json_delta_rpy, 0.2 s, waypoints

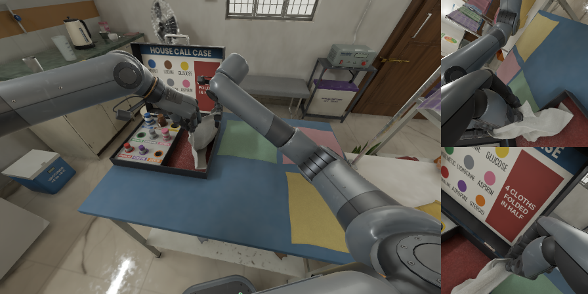R 703 -121 154, 5 14 -99, 98 -19 2, 0, tips 16 37 124, 24 48 124, 6 47 125, -14 43 56. L 539 0 200, 31 -11 -94, 27 96 -2, 0, tips 17 -41 124, 24 -53 125, 6 -51 126, -14 -43 56. Base. Head -11 46. Camera 129 -16 521, 68 -14 -72, -20 -98 0

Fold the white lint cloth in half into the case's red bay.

{"right": {"position": {"x": -0.3, "y": -11.3, "z": 52.9}, "rotation": {"roll": -0.1, "pitch": -0.1, "yaw": 0.0}, "thumb": {"thumb_x": 2.3, "thumb_y": 19.7, "thumb_z": -6.6}, "index": {"index_x": -0.7, "index_y": -6.9, "index_z": -2.9}, "middle": {"middle_x": 0.0, "middle_y": -7.6, "middle_z": -4.5}, "ring": {"ring_x": 0.1, "ring_y": 0.0, "ring_z": -0.1}}, "left": {"position": {"x": -4.3, "y": -10.4, "z": 39.9}, "rotation": {"roll": 0.0, "pitch": -0.6, "yaw": 0.2}, "thumb": {"thumb_x": 1.8, "thumb_y": -18.8, "thumb_z": -7.8}, "index": {"index_x": -1.1, "index_y": 9.2, "index_z": -3.3}, "middle": {"middle_x": 0.0, "middle_y": 10.9, "middle_z": -6.1}, "ring": {"ring_x": 0.2, "ring_y": 0.8, "ring_z": 0.7}}, "head": {"pan": 0.3, "tilt": 0.1}}
